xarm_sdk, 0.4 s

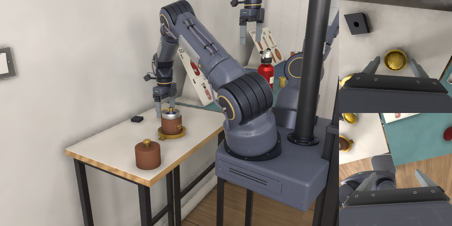R 298 -250 1134, 0 0 -100, 0 -100 0, 110. L 549 0 845, 0 0 -100, 14 -99 0, 86. Base. Camera -310 866 1277, 65 -68 -34, -73 -68 -4
right.set_servo_cartesian([298.4, -249.7, 1134.3, -179.9, 0.1, -0.1])
right.set_gripper_position(850)
left.set_servo_cartesian([549.1, -0.2, 845.0, -179.8, 0.0, 8.1])
left.set_gripper_position(665)
base.move(0.0, 0.0, 0.0)

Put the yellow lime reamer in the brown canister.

right.set_servo_cartesian([298.7, -249.8, 1134.3, -179.9, 0.0, -0.1])
left.set_servo_cartesian([548.7, 0.6, 840.6, -179.9, 0.0, 8.1])
left.set_gripper_position(356)
